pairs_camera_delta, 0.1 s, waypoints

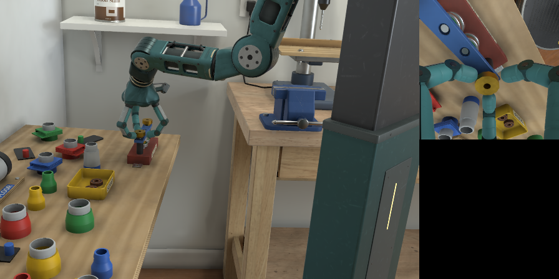R -184 -7 1292, -5 95 32, 37 32 -88, 34, tips 0 -25 136, 22 13 136, -22 13 136. Base. Camera 501, 6 -94 -33

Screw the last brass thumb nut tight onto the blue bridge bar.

position x=-1 y=+0 z=+1 rotation rx=+1.5 ry=-21.1 rz=-6.8 grip=-7 thumb thumb_x=+0 thumb_y=+2 thumb_z=+0 index index_x=-2 index_y=-1 index_z=+0 middle middle_x=+3 middle_y=-2 middle_z=+0 | base forward=+0 left=+0 turn_left=+0.0
